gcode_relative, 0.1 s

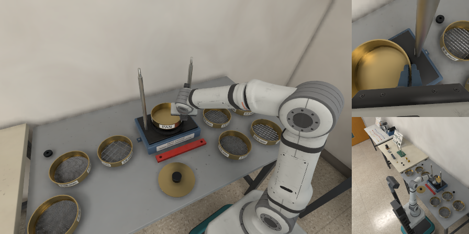R 574 44 878, 44 -27 -85, -53 -84 -1, 5. Base. Camera 68 422 1489, 59 -40 -70, -53 -85 3

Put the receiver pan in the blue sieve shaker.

G91 G1 X-0.4 Y-0.2 Z-6.1 A0.1 B-0.2 C0.0 S0.0
